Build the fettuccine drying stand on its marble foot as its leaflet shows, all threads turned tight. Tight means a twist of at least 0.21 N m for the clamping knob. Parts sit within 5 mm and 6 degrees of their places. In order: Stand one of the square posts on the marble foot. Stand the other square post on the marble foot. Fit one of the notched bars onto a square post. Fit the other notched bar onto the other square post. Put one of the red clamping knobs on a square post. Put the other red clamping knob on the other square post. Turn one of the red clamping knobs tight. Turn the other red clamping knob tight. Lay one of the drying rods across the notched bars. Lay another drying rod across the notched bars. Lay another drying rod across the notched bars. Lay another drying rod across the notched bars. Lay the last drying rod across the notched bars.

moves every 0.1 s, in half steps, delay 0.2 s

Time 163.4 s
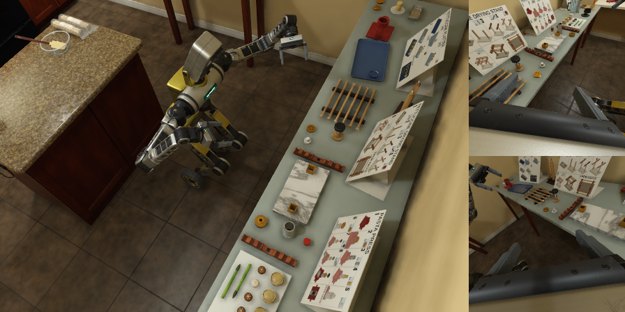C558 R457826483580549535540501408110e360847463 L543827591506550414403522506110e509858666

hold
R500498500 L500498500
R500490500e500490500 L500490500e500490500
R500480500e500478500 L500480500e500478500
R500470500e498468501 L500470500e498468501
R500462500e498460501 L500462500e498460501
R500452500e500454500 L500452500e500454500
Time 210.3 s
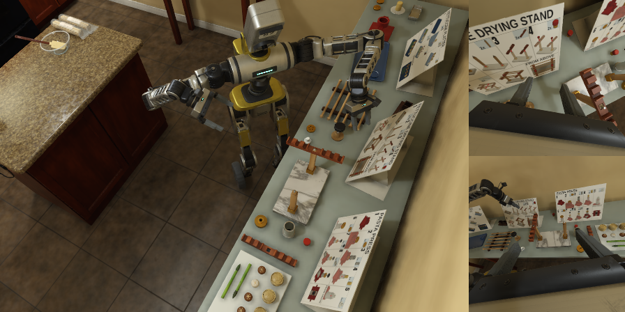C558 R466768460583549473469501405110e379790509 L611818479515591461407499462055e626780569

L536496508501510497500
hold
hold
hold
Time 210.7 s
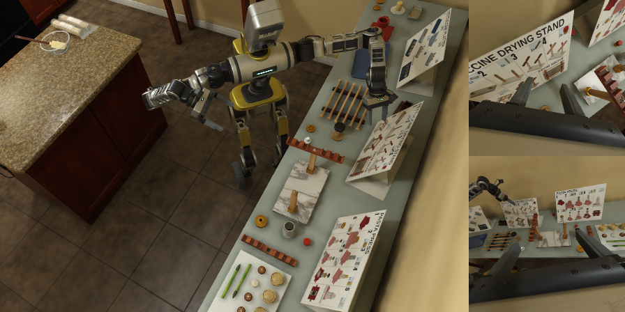C558 R466768460583549473469501405110e379790509 L622817481511591459404500474055e627782573

L500500500 B500500497
B500500488
B500500475
B500500461
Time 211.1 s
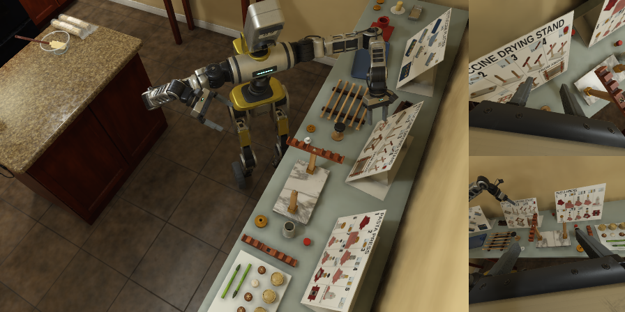C558 R463768461582549471466501406110e378790510 L620817478510591459403500476055e627782571

R497500499 L497498499 B500500449
B500500439
R498500501 L497500499 B500500432
L499500498 B500500427
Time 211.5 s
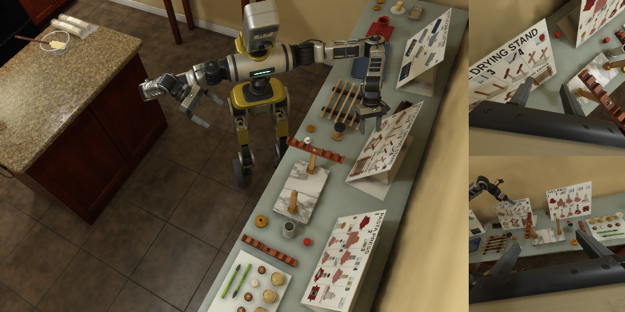C558 R449768466578549461454501411110e371790528 L606816463505591458401500489055e626782553

R498500501 L499500498 B500500424
B500500424
B500500426
B500500431
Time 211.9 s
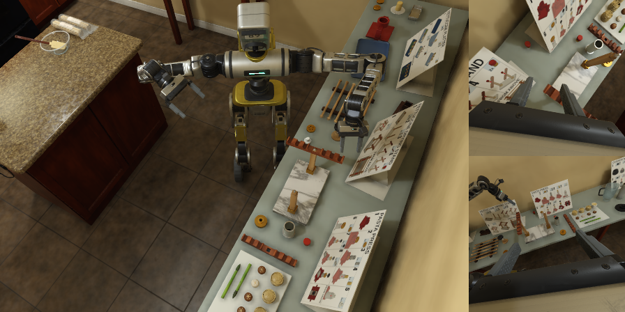C558 R427768479567549444435501424110e365789557 L580816440495591458401500511055e618781524

B500500439
B500500449
R502500499 B500500460
L503500501 B500500472
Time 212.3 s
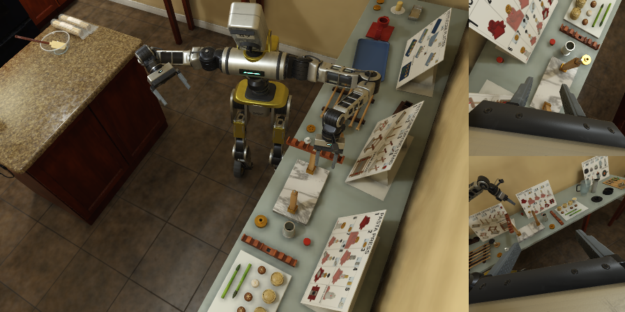C558 R410768495555549432422501438110e365789581 L552816426487591460405500531055e608781502

R503500498 B500500485
L504500502 B504500495
L503500501 B513500500
B526500500
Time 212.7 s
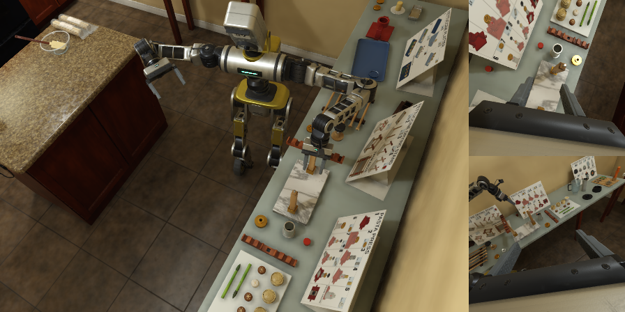C558 R408768498552549430419501441110e366790588 L547816424486591460406500535055e604782496

B540500498
B551500496
B558500496
B562500496
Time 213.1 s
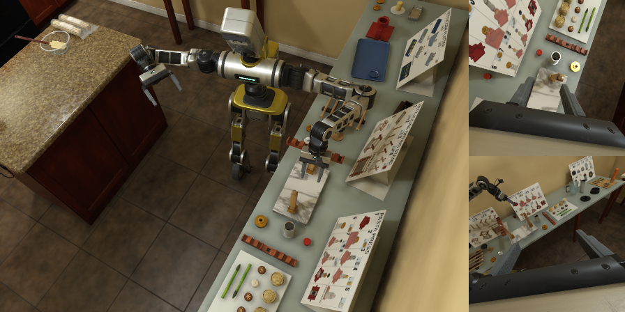C558 R402768484551549430419501442110e361790574 L541816409485591460406500535055e599782481

B563500497
B561500497
B556499497
B549499497
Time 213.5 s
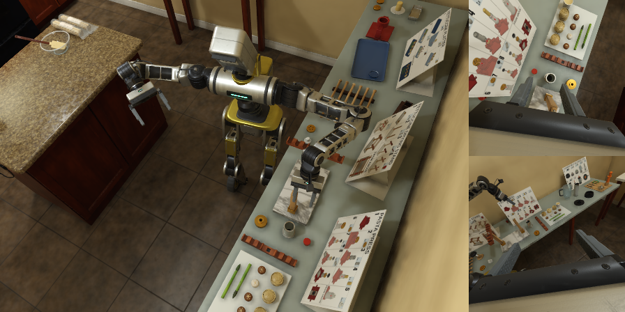C558 R393768459551549429418502442110e352790550 L531817383485591461407500536055e589782454

B539500497
B527500498
B514500499
B504500504
